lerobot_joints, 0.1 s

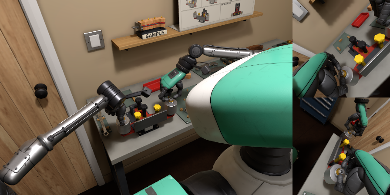R joints 112 52 -94 104 119 -63 -36, 474 -88 133, 1 -1 -100, 11 99 -1, 10, tips 17 29 106, 18 65 108, 6 43 74, -10 40 66, -21 39 59. L joints 121 60 -100 126 75 -69 57, 474 136 134, -1 0 -100, -97 24 1, 10, tips 17 -29 106, 18 -65 107, 6 -44 74, -10 -40 66, -22 -39 60. Torso joints 220. Base. Camera -24 263 627, 71 -34 -62, -46 -88 -5
{"right_j1.pos": 111.8, "right_j2.pos": 51.7, "right_j3.pos": -94.0, "right_j4.pos": 103.8, "right_j5.pos": 119.4, "right_j6.pos": -63.1, "right_j7.pos": -35.8, "right_grip.pos": 10, "right_thumb_x.pos": 17.2, "right_thumb_y.pos": 29.3, "right_thumb_z.pos": 106.3, "right_index_x.pos": 17.7, "right_index_y.pos": 65.1, "right_index_z.pos": 107.5, "right_middle_x.pos": 5.9, "right_middle_y.pos": 42.9, "right_middle_z.pos": 74.1, "right_ring_x.pos": -9.7, "right_ring_y.pos": 39.9, "right_ring_z.pos": 66.1, "right_little_x.pos": -21.3, "right_little_y.pos": 39.0, "right_little_z.pos": 59.4, "left_j1.pos": 121.3, "left_j2.pos": 60.0, "left_j3.pos": -100.5, "left_j4.pos": 125.9, "left_j5.pos": 74.5, "left_j6.pos": -68.9, "left_j7.pos": 56.5, "left_grip.pos": 11, "left_thumb_x.pos": 17.2, "left_thumb_y.pos": -29.0, "left_thumb_z.pos": 106.4, "left_index_x.pos": 17.5, "left_index_y.pos": -65.1, "left_index_z.pos": 107.3, "left_middle_x.pos": 6.5, "left_middle_y.pos": -43.7, "left_middle_z.pos": 74.2, "left_ring_x.pos": -10.0, "left_ring_y.pos": -40.1, "left_ring_z.pos": 65.8, "left_little_x.pos": -21.5, "left_little_y.pos": -39.4, "left_little_z.pos": 59.7, "t1.pos": 220.4, "forward.pos": 0.0, "left.pos": 0.0, "turn_left.pos": 0.0}

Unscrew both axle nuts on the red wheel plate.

{"right_j1.pos": 118.0, "right_j2.pos": 56.1, "right_j3.pos": -99.4, "right_j4.pos": 114.4, "right_j5.pos": 103.0, "right_j6.pos": -54.6, "right_j7.pos": -2.0, "right_grip.pos": 10, "right_thumb_x.pos": 17.1, "right_thumb_y.pos": 29.2, "right_thumb_z.pos": 106.3, "right_index_x.pos": 17.6, "right_index_y.pos": 64.9, "right_index_z.pos": 107.4, "right_middle_x.pos": 5.8, "right_middle_y.pos": 43.2, "right_middle_z.pos": 73.7, "right_ring_x.pos": -9.7, "right_ring_y.pos": 39.9, "right_ring_z.pos": 66.1, "right_little_x.pos": -21.1, "right_little_y.pos": 39.0, "right_little_z.pos": 59.4, "left_j1.pos": 118.5, "left_j2.pos": 63.8, "left_j3.pos": -98.7, "left_j4.pos": 120.7, "left_j5.pos": 90.0, "left_j6.pos": -58.1, "left_j7.pos": 20.4, "left_grip.pos": 11, "left_thumb_x.pos": 17.3, "left_thumb_y.pos": -28.8, "left_thumb_z.pos": 106.4, "left_index_x.pos": 17.2, "left_index_y.pos": -65.0, "left_index_z.pos": 107.2, "left_middle_x.pos": 5.7, "left_middle_y.pos": -43.8, "left_middle_z.pos": 74.0, "left_ring_x.pos": -10.1, "left_ring_y.pos": -40.9, "left_ring_z.pos": 65.1, "left_little_x.pos": -21.3, "left_little_y.pos": -39.4, "left_little_z.pos": 59.8, "t1.pos": 219.5, "forward.pos": 0.0, "left.pos": 0.0, "turn_left.pos": 0.0}
